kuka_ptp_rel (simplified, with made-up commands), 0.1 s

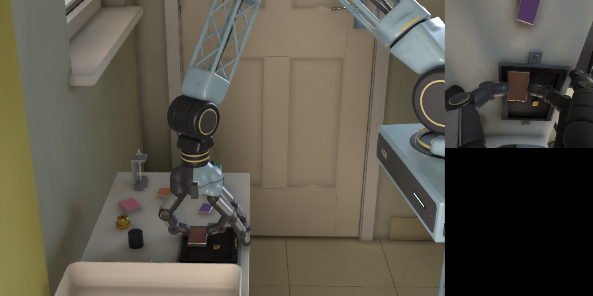R joints 47 48 42 124 -64 34 -129, 565 -109 16, -1 0 -100, -99 12 1, 34, tips 0 -31 158, 30 106 171, 0 26 160, -30 106 171. Torso joints 479. Camera 617 1187 796, -8 -91 -40, -100 9 -1

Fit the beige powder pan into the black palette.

PTP_REL {A1 0.46, A2 -0.51, A3 0.64, A4 0.09, A5 0.80, A6 0.43, A7 -0.64}
GRIP(42.6)
SET_thumb({thumb_x 0.0, thumb_y -3.2, thumb_z 0.0})
SET_index({index_x 0.0, index_y 8.0, index_z -6.0})
SET_middle({middle_x 0.0, middle_y 3.4, middle_z 0.0})
SET_ring({ring_x 0.0, ring_y 8.0, ring_z -6.0})
